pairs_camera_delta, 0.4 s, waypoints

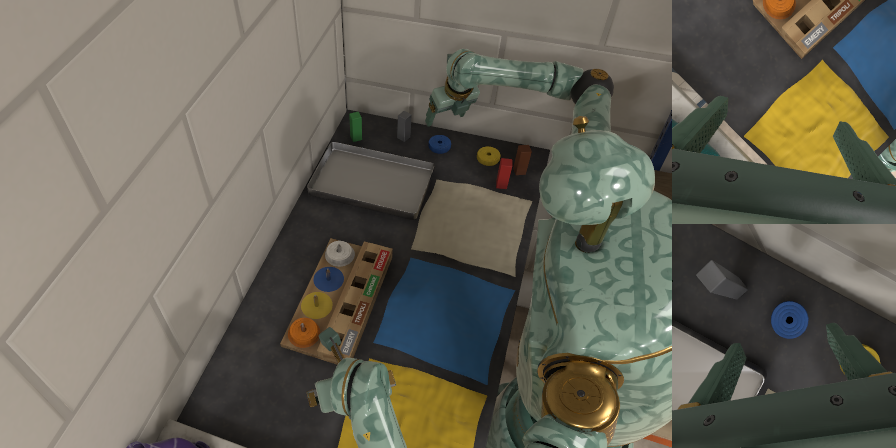R 289 -285 1602, -7 37 93, 94 -29 19, 85. L 20 282 1041, -7 26 96, 97 -22 13, 110. Base. Camera 1987, -5 -64 -77

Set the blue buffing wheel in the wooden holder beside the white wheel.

R: position x=+0 y=+11 z=+26 rotation rx=+0.0 ry=-0.1 rz=+0.0 grip=-3 | L: position x=+0 y=+0 z=+0 | base forward=+0 left=+0 turn_left=+0.0
